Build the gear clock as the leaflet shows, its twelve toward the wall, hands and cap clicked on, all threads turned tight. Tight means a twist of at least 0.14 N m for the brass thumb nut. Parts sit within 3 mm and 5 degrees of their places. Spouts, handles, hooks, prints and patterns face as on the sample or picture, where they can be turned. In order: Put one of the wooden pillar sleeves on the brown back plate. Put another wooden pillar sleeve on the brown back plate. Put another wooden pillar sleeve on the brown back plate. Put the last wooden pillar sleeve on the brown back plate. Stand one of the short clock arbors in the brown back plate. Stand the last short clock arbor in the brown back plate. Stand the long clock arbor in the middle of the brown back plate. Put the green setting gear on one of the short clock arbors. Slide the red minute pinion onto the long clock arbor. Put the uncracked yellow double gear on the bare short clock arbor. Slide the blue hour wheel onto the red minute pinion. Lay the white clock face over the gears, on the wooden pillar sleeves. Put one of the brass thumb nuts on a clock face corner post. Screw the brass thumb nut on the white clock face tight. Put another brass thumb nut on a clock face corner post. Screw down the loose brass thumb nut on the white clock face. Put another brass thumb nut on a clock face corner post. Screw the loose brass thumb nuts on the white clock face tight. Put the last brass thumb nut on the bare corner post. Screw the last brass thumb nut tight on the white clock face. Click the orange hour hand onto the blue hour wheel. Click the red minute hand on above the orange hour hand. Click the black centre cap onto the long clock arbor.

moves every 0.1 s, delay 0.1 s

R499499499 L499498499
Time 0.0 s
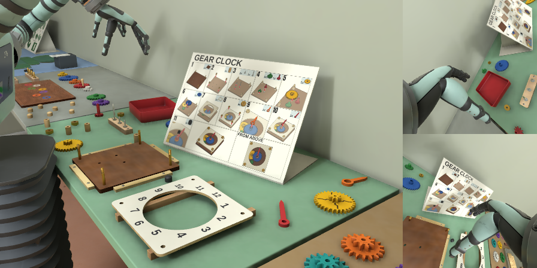C521 R452538495500600500598500520081t513490603i518589604m503590605e443486417 L417540601500600500402500480081t513510603i518411604m503411605e334535611

R498495498e497494500 L498494498e498495500
R498487498e491482500 L498487498e495484499
R497479498500500499500e487473500 L497479498500500499500e493474498
R497476498e488472500 L497476498e494471498
R499479499e491475500 L498479499e496473499
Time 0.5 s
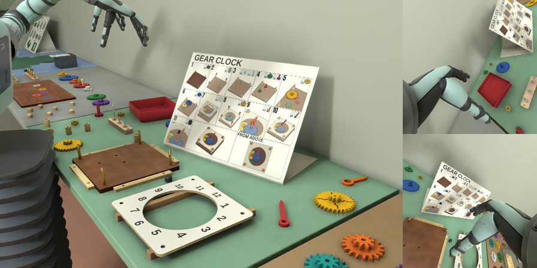C521 R451530495501600500598499520081t513490603i518589604m503590605e437475416 L416532601501600500402501480081t513510603i518411604m503410605e331525610

R501486499e493479501 L501485499e497477499
R502495499500500501500e497489501 L502494499500500501500
R502500499e500498501
Re500501500 L501500499
hold
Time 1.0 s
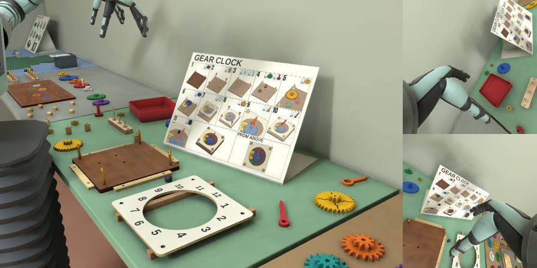C521 R452527495500600499598501520081t513490603i518589604m503590605e436470416 L417529601500600499402499480081t513510603i518411604m503410605e330518610

hold
hold
B495499508
B486497522
B477495537
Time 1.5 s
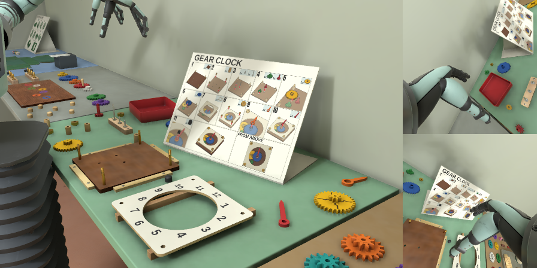C521 R451528497499600499597501523081t513490603i518589604m503590605e435470418 L412529602499600499403499477081t513510603i518411604m503410605e324519608

B469493550
B463491560
L496496497 B460490565
B460490566
B463491562
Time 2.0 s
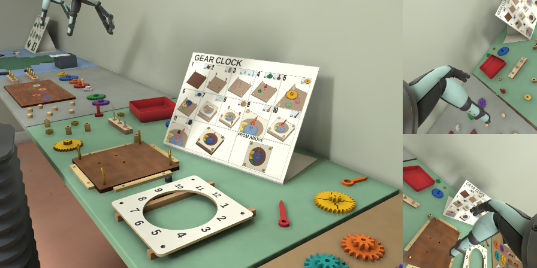C521 R423527508500600499589500545081t513490603i518589604m503590605e428470428 L362528602500600499411500455081t513510603i518411604m503411605e277519588

B468492554
B475494542
B484496527
B493498511
hold
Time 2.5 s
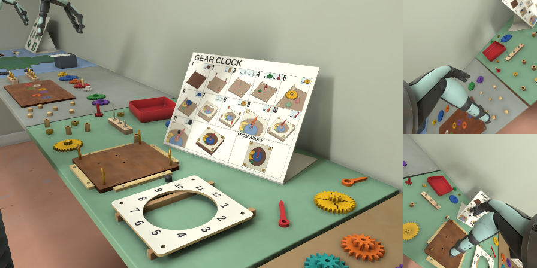C521 R407527511500600500583500556081t513490603i518589604m503590605e423470433 L334528596500600500418500443081t513510603i518411604m503411605e251519571

hold
hold
hold
hold
hold
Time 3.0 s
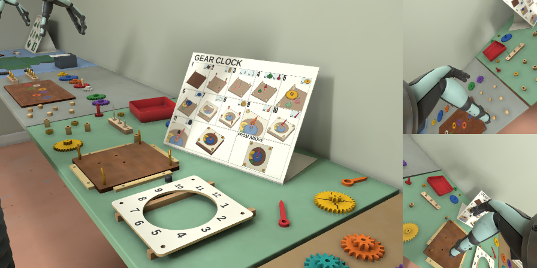C521 R408527512500600499583500556081t513490603i518589604m503590605e423470433 L335529597500600499417500444081t513510603i518411604m503411605e252519571

hold
hold
hold
Le503506503
Le505512505
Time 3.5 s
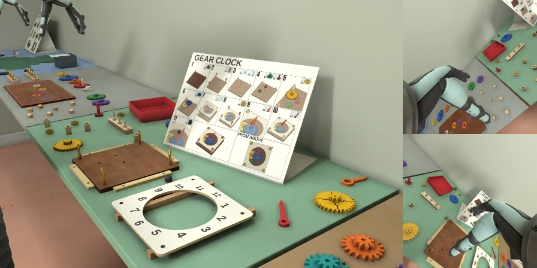C521 R408527512500600499583500556081t513490603i518589604m503590605e423470433 L335529597500600499417499444081t513510603i518411604m503411605e252519571

Le507513506
Lt500499500i500501500m500501500e509514507
L506505494500502500500t500494501i500506501m500507500
L514515487500505500500t500489501i500511501m500512500
L522524481500507500500t500485501i500514501m500512500
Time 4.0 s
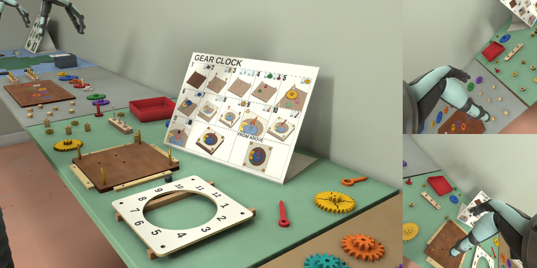C521 R408527512500600499583500556081t513490603i518589604m503590605e423470433 L337531595500600499416500445079t513507604i518415605m503415605e255525574

Re499500501 L528530476500509500500t500487500i500512500m500512500e509505505
L530532475500510500500t500489500i500511500m500512500
L530533475500511499500t500488500i500510500m500512500
L530534475500511499500t500494500i500505500m500507500
L531534475500511499500t500496500i500505500m500505500e519495511
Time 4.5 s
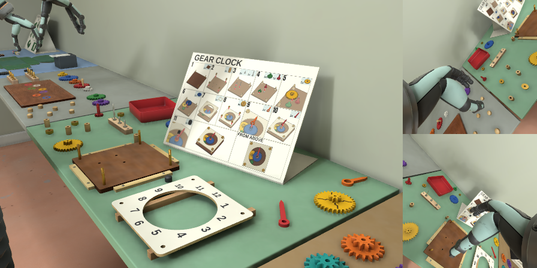C521 R408527512500600499583500556081t513490603i518589604m503590605e423469433 L355551582499600500407499464040t513487605i518435606m504435605e262524579

Re500501502 L531533475500510499500t500497500i500504500m500504500e526506513
L530533475500510499500m500501500e531527514
L531534475500511499500t500501500m500501500
L532534475500511499500t500499500
L530534475500512499500m500501500
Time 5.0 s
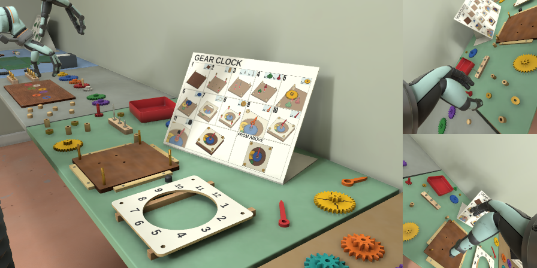C521 R408527512500600499583500556081t513490603i518589604m503590605e423470433 L373571570499600500401499483035t513485605i518438606m504437605e280538585

L526536477500513499500t500498500
L522540480500510499500
L518544484e517542485
L512544489500501500500e510538483
L507540494
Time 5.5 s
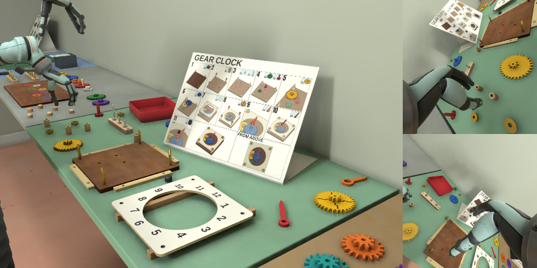C521 R408527512500600500583500556081t513490603i518589604m503590605e423469433 L384594560499600500400499497033t513483605i518438606m504438605e291560580

L503533497
L500523498
L499513499
hold
hold
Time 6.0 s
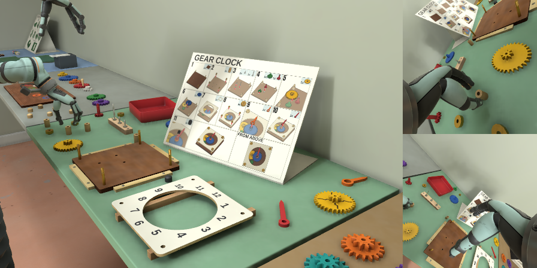C521 R408527512500600499583500556081t513490603i518589604m503590605e423470433 L385606560500600500400500497032t513483605i518438606m504438605e291567577

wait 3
L500497498
hold
hold
Lt500499500i500502500m500501500
L499504498t500495500i500506500m500505500
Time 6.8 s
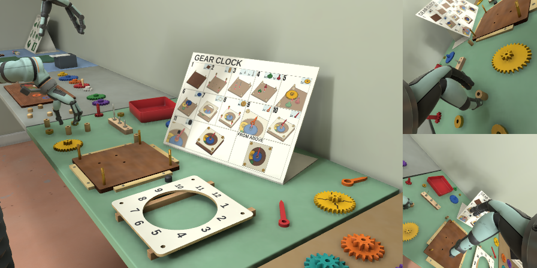C521 R408527512500600499583500556081t513490603i518589604m503590605e423470433 L385605560500600500400500497032t513483605i518438606m504438605e291567577

L499510497i500506500m500505500
L499512498t500495500i500506500m500505500
L499511499t500495500i500506500m500505500
L499506499t500495500i500506500m500505500
Lt500495500i500507500m500505500
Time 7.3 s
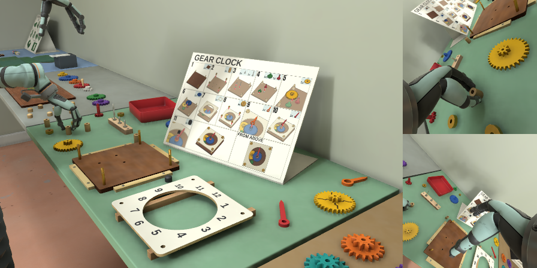C521 R408527512500600499583500556081t513490603i518589604m503590605e423470433 L385611559500600500400500497020t513477605i518446606m504445605e290570575

Lt500499500i500503500m500505500
Li500501499m500505500
L500499499m500505500
Lt500496499i500504499m500501499
Lt500491498i500507499m500501499
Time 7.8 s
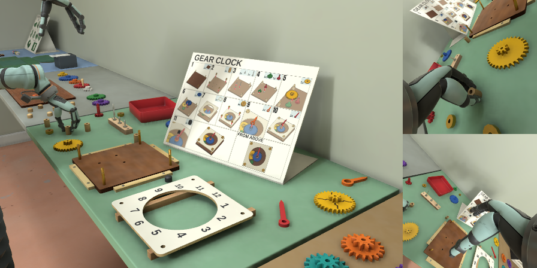C521 R408527512500600499583500556081t513490603i518589604m503590605e423470433 L385612559500600500400500497014t513477605i518450605m504452606e290570574

hold
Lt500492498i499505498
Lt501493498
hold
hold
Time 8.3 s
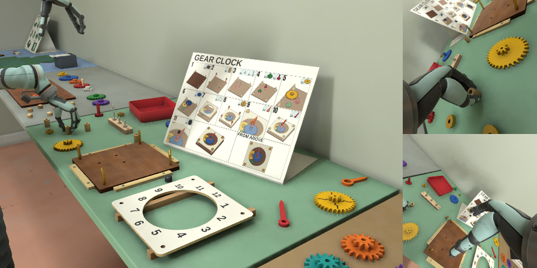C521 R408527512500600499583500556081t513490603i518589604m503590605e423470433 L385612559500600500400500497012t512475605i518451606m503451605e290570574

L504489488
L510481476500501500500
L515479465500505500500
L518481455500510500500t501492499i500506499m500502499
L520482452500510500500
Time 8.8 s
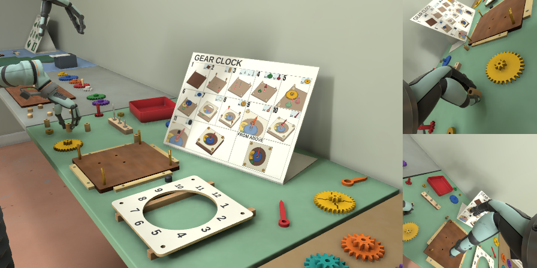C521 R408527512500600499583500556081t513490603i518589604m503590605e423470433 L389606550500600500400500500012t512475605i517451606m503451605e297571575

L521483451500509500500t502491498m500503499e543508488
L520484450500509500500
L520484451500509500500i499506498
L520484451499509500500
L520485452499509500500
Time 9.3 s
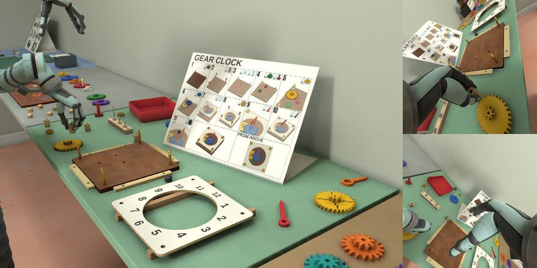C521 R408527512500600499583500556081t513490603i518589604m503590605e423469433 L403596521499600501402499520011t513475605i518451606m503451606e326573567

L518489456500508500500
L515494462500507499500
L510502474
L505508485
L501507493
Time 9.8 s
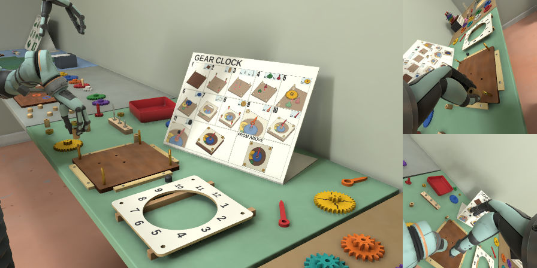C521 R408527512500600500583500556081t513490603i518589604m503590605e423469433 L412594502500600501405499531012t513475605i517451606m503451605e340573558

hold
hold
hold
hold
hold
Lt500492498
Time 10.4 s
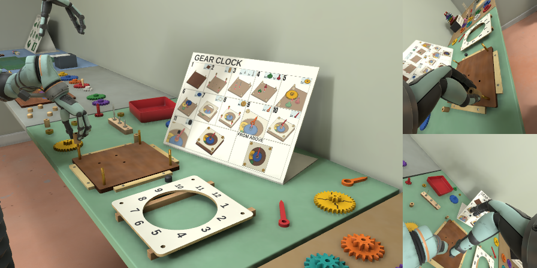C521 R408527512500600500583500556081t513490603i518589604m503590605e423469433 L412596501500600500405500531012t513475605i517451606m503451605e340574557

hold
hold
L499500501497500500500
L499501501495500500500
L499501500496500499500
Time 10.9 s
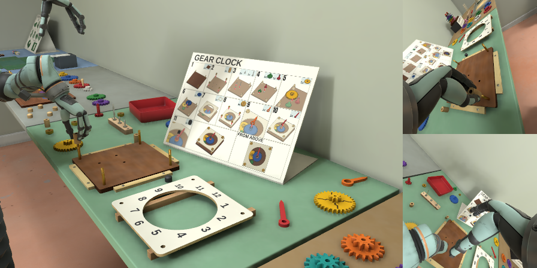C521 R408527512500600500583500556081t513490603i518589604m503590605e423469433 L412596501500600497405501531012t512475605i517451606m503451606e339574558

L499502500
L499504499500500500500
L499508499e497507496
L499513499e494509495
L499516500
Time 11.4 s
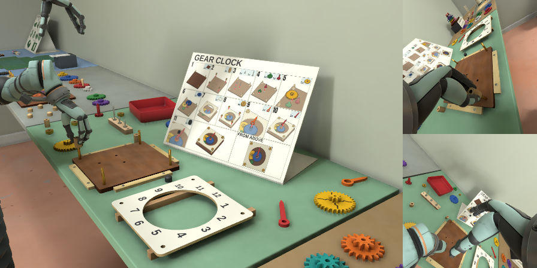C521 R408527512500600500583500556081t513490603i518589604m503590605e423470433 L412601501500600495405502531012t512475605i517451606m503451606e336578557

L499515500
L499513499
L499510500
L499507500
L499503499
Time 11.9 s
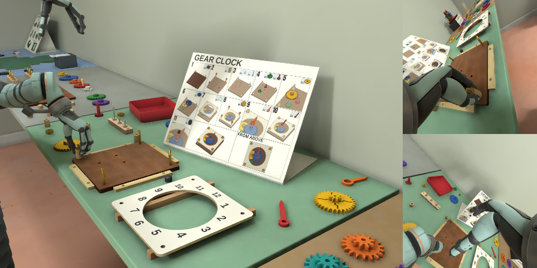C521 R408527512500600500583500556081t513490603i518589604m503590605e423470433 L412608501500600495405502531012t512475605i517451606m503451606e333581555

hold
hold
L499499500t500494498i500505498m500502499
L499500500t500498500i500502500m500501500
Lt500501500i500499500m500499500
Lt500501500i500499500m500498500
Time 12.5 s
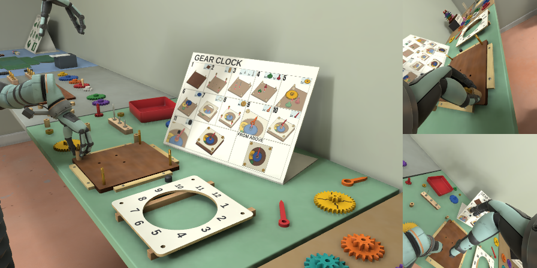C521 R408527512500600500583500556081t513490603i518589604m503590605e423470433 L412609501500600495405502531012t512475605i518450606m503451606e333581555

Lt500502500i500498500m500498500
L500497500t500502500i500497500m500497500
L500485500t501505500i499493500m500494500
L498471501t501509500i500488499m500490500
L491465511t501506500i500491499
L484467522t500502499i500495499
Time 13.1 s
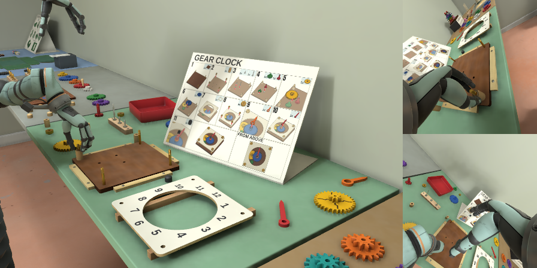C521 R408527512500600500583500556081t513490603i518589604m503590605e423470433 L412601502501600495405502531029t513483605i517440606m503442606e334577559

L478478532500499500500i500499500
L474490540501498500500
L472498542e460494524
L472502542501499501500e457494520
L472503542501499501500
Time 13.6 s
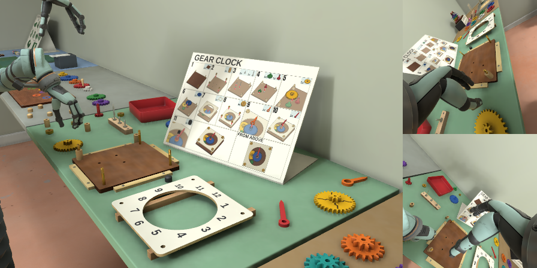C521 R408527512500600500583500556081t513490603i518589604m503590605e423470433 L398594522501600496404502529033t513483604i517438606m503438606e316572572

L472503541501499501500
L472504541501498501500
L473504541
L473503541502499500500e457485506
L473503541502499500500e459484503
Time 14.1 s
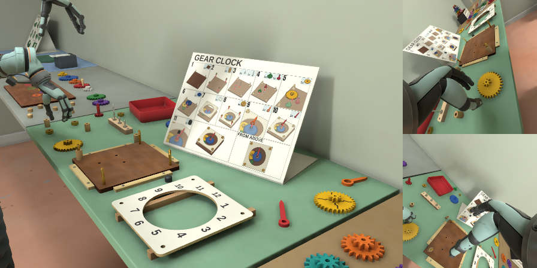C521 R408527512500600500583500556081t513490603i518589604m503590605e423470433 L382596545500600497404501527033t513483604i517438606m503438606e290563578

L473503541501499500500e462481502
L473503541501498501500e465480501
L474504540502498501500
L475505539502498500500
L477507534
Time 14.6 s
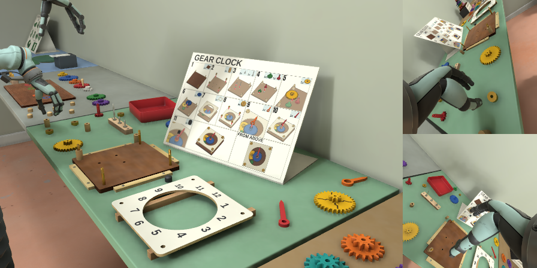C521 R408527512500600500583500556081t513490603i518589604m503590605e423470433 L367599569500600499403500524033t513483604i517438606m503438606e270553578

L481510528
L488512518
L494513508
L497508502
hold
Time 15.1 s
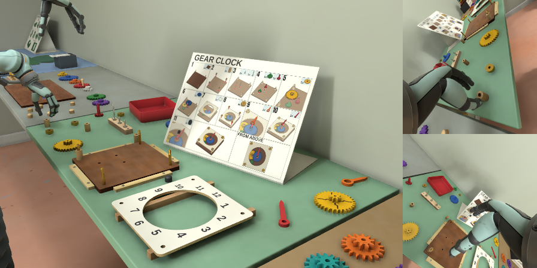C521 R408527512500600499583500556081t513490603i518589604m503590605e423470433 L359606580500600499403500524033t513483604i517438606m503438606e266552576

hold
hold
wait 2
L501498498
hold
hold
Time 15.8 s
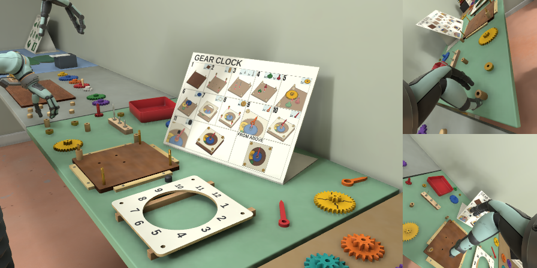C521 R408527512500600499583500556081t513490603i518589604m503590605e423470433 L359606580500600500403500524033t513483604i517438606m503438606e266552576

hold
L499504498t500496501i500506500m500506500
L499510498
L499512498t500495500i500507499m500506499e502513495
L500511498t500494500i500507500m500506500
L500506499t500494500m500506500
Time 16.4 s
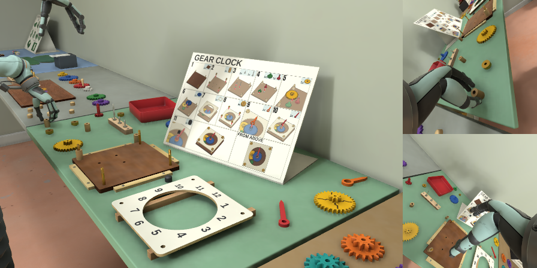C521 R408527512500600499583500556081t513490603i518589604m503590605e423470433 L359610579500600500403500524022t513479605i517445605m503445605e266557574

Lt500495500i500505500m500505500
Lt500494500i500507500m500506500
Lt500499500i500501500m500506500
Lt500495499i500503499m501501499
Lt501490497i500505497m501501498
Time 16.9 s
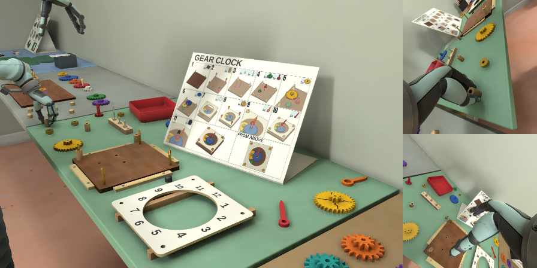C521 R408527512500600499583500556081t513490603i518589604m503590605e423470433 L359612579500600500403500524013t513476606i518450606m503451606e266557574

Lt501492497i500504498m501500498
hold
Lt500494498m500502499
hold
hold
